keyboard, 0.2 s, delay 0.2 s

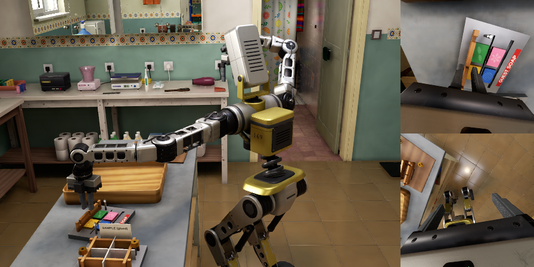R 151 468 2060, 0 100 0, 75 0 66, 110. L -432 754 1289, 0 100 0, 96 0 -28, 19. Base. Camera 831, -1 35 94, 100 3 0

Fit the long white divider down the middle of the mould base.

L> d6 r3 w43
